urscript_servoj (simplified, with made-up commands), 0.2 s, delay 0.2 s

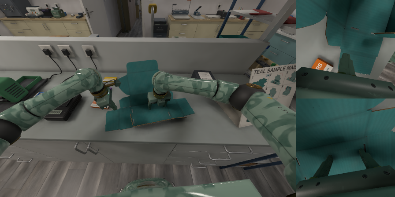R joints 79 26 -84 97 98 -103 93, 500 -88 16, 13 2 -99, 16 -99 0, 76. L joints 67 39 -63 101 109 -107 8, 488 150 42, 1 -23 -97, -99 -14 2, 0. Torso joints 310. Base. Head -5 49. Camera 153 -6 483, 66 -6 -75, -8 -100 0
right: servoj([1.3774, 0.4581, -1.4716, 1.6911, 1.7084, -1.7975, 1.6317])
right: rq_move(78)
left: servoj([1.1736, 0.6756, -1.1077, 1.7626, 1.9049, -1.8715, 0.1337])
left: rq_move(255)
set_torso([0.310])
set_base([0.000, 0.000, 0.0000])
set_head([-0.0834, 0.8493])

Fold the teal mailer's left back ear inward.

right: servoj([1.3521, 0.4549, -1.4765, 1.6761, 1.6782, -1.7764, 1.6113])
left: servoj([1.1455, 0.5632, -0.9871, 1.4521, 1.8108, -1.7277, -0.2000])
set_torso([0.309])
set_base([0.000, 0.000, -0.0002])
set_head([-0.0808, 0.8491])
